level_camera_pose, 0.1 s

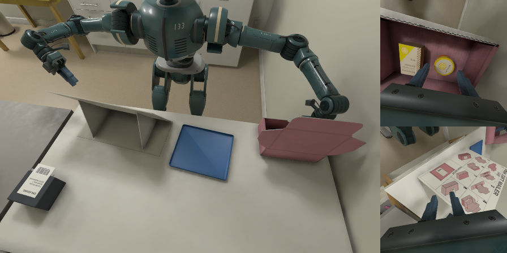R -532 559 615, 57 70 -42, 68 -69 -23, 30. L 471 674 380, -1 100 -4, 99 0 -16, 66. Base. Camera 738, -1 83 55, 100 1 0
R367640404557570458568431477030 L618669345499600496599500484066 B500500500

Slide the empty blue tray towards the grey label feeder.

L611658346497599489598501482066
